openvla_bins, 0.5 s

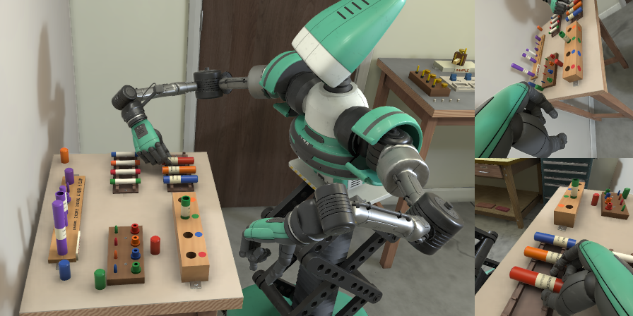R -200 6 1553, 50 69 53, 18 52 -83, 12, tips 15 28 124, 16 67 125, 7 43 74, -10 41 65, -21 39 59. L 44 201 953, -23 89 40, 66 44 -61, 14, tips 15 -26 125, 15 -67 126, 6 -43 74, -10 -40 66, -22 -39 59. Base. Camera 843, 9 -85 -51

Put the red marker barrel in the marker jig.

128 129 128 128 128 128 23 128 128 128 127 124 128 128 128 128 128 128 128 128 128 128 128 128 128 128 128 128 37 128 128 128 128 128 128 128 128 128 128 128 128 128 128 128 128 128 128
